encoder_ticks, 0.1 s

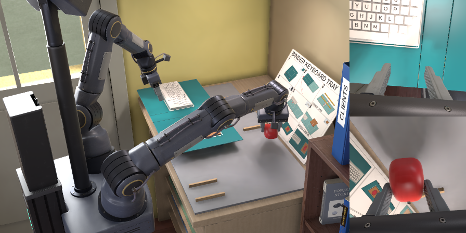R joints -6 71 13 35 -15 64 -50, 719 -38 87, 20 35 -92, -88 47 -1, 51. L joints -39 28 -77 109 30 44 -61, 429 364 136, 24 -4 -97, -17 -99 0, 55. Torso joints 480. Base. Camera -270 -1340 1111, 35 78 -51, 90 -44 -6
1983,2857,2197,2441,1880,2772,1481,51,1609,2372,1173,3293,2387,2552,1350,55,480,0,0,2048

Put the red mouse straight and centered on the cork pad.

1951,2777,2167,2569,1877,2705,1608,45,1609,2372,1173,3293,2387,2552,1350,55,480,0,0,2048
